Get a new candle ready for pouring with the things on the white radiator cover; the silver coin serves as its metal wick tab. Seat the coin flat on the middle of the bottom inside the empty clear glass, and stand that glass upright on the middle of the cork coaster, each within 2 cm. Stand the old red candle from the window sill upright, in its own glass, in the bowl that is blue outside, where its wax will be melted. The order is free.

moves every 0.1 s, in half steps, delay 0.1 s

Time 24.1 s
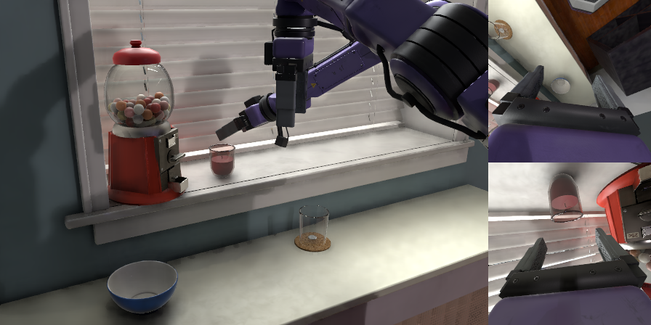C518 R488580548430553548443500418094e593511490 L517546440500600500471500404094e548514366

hold
hold
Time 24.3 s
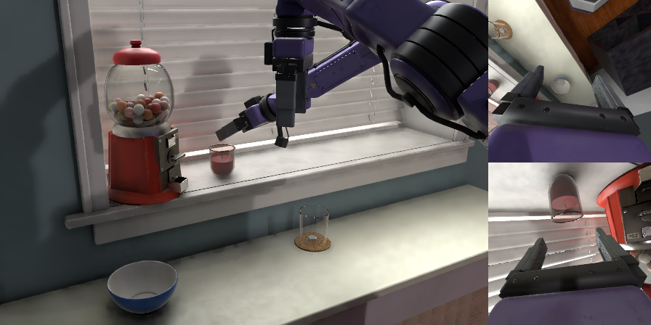C518 R488581548430553548443500418094e593511490 L517546440500600500471500404094e548514366

R493514503
R486528510
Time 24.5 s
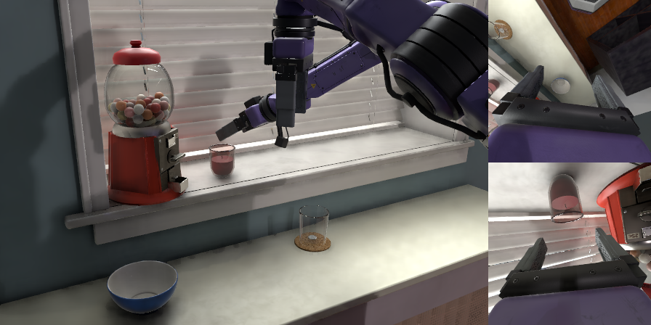C518 R488581548430553548443500418094e593511490 L517546440500600500471500404094e548514366

R475548519
R467556523
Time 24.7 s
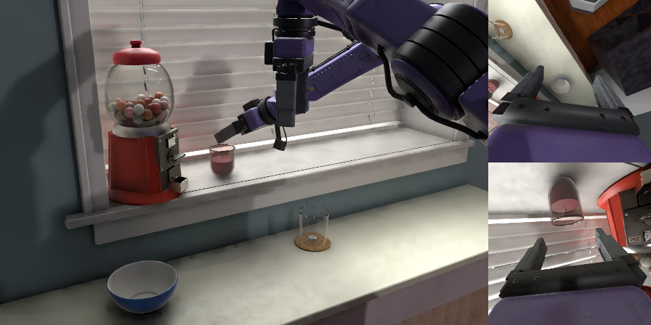C518 R487584549431553548443500418094e592513491 L518546440500600500471500404094e548514366

R465558522
R469552520
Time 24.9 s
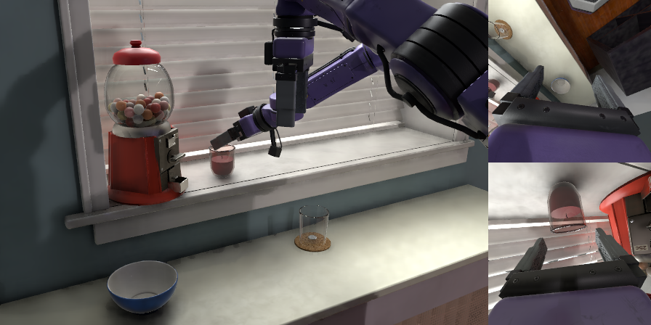C518 R484589552431553548443500418094e589518492 L517546440500600500471500404094e548514366

R478540514
R489526509
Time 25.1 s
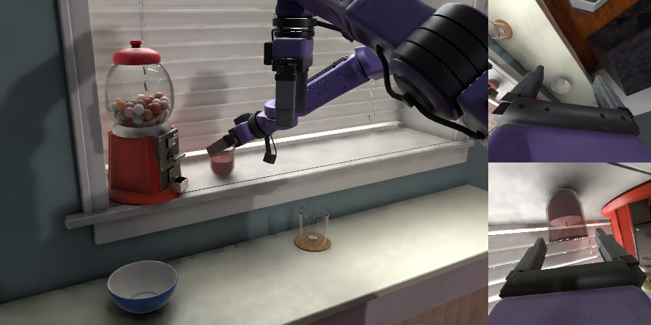C518 R481594553431553548443500418094e586522493 L517546440500600500471500404094e548514366

R495512504
hold
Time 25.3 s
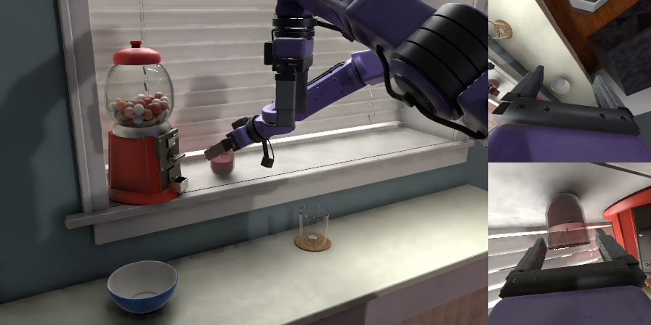C518 R480596554431553548443500418094e584526494 L517546440500600500471500404094e548514366

hold
R501500498500500500470
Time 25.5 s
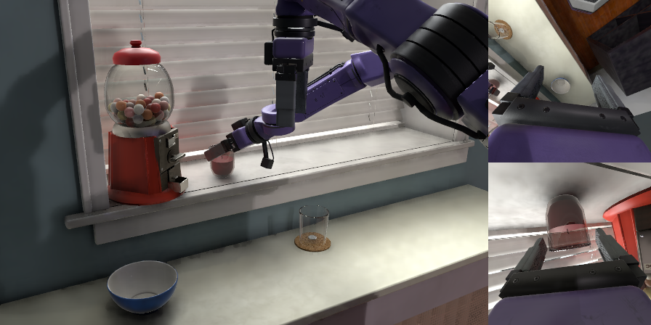C518 R480596554431553548443500418094e584526494 L517546440500600500471500404094e548514366

hold
hold
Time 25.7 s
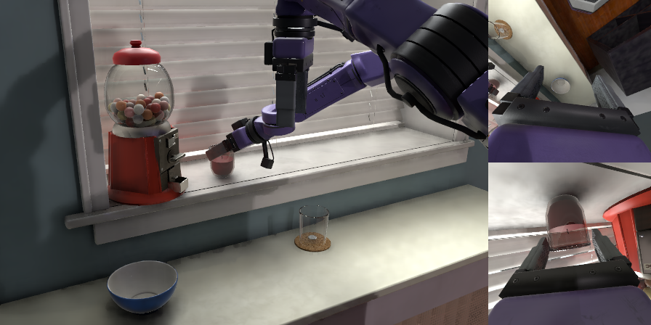C518 R480596554431553548443500418070e584526494 L517546440500600500471500404094e548514366

hold
hold
R500500500500500500493
R500500500500500500504
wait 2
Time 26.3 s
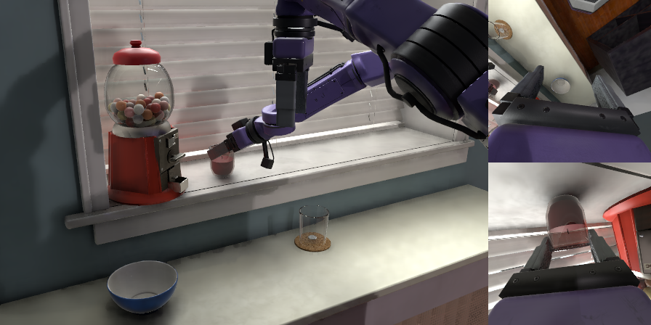C518 R480596554431553548443500418070e584526495 L517546440500600500471500404094e548514366

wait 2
R500480497
R501460488
R501450454502494501500
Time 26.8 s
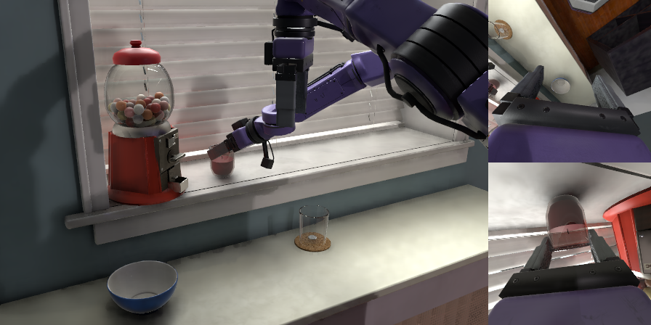C518 R480596554431553548443500418070e584526494 L517546440500600500471500404094e548514366

R504456415502490501500
R504472383500486500500
